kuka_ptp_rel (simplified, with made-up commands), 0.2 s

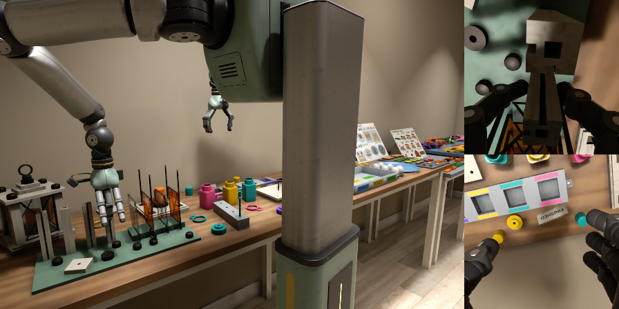R joints 112 38 -116 109 -72 12 86, 505 -196 328, 0 0 -100, 27 96 0, 84, tips 0 -51 145, 23 49 147, 0 51 147, -23 49 147. L joints 85 57 -124 108 -54 -14 -51, 416 328 106, 0 0 -100, 99 -15 0, 23, tips 0 22 145, 23 -102 129, 0 -20 147, -23 -102 129. Torso joints 926. Base. Camera -416 543 426, 74 -65 -18, -66 -75 -2

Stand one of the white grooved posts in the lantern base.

R: GRIP(84.4)
L: GRIP(2.8)
L: SET_thumb({thumb_x 0.0, thumb_y -23.2, thumb_z -10.6})
L: SET_index({index_x 0.0, index_y 5.1, index_z 4.1})
L: SET_middle({middle_x 0.0, middle_y 32.2, middle_z -18.3})
L: SET_ring({ring_x 0.0, ring_y 5.1, ring_z 4.1})
